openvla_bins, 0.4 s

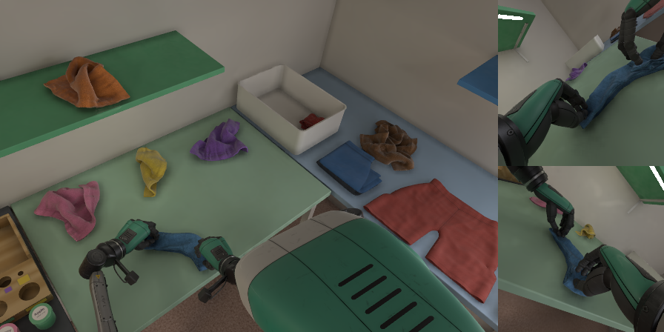R -134 271 1092, -32 39 87, -51 -84 19, 13, tips 15 33 124, 21 61 125, 4 61 125, -13 61 122, -27 63 109. L -292 220 1131, 19 29 94, -49 86 -16, 0, tips 15 -40 124, 21 -53 125, 4 -53 125, -13 -49 122, -28 -50 109. Base. Camera 1015, 9 -68 -72

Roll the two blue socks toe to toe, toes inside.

127 128 130 92 144 106 43 128 127 128 128 128 128 128 128 128 128 129 128 128 128 128 128 128 128 128 128 128 0 128 128 128 128 128 128 128 128 128 128 128 128 128 128 128 128 128 128
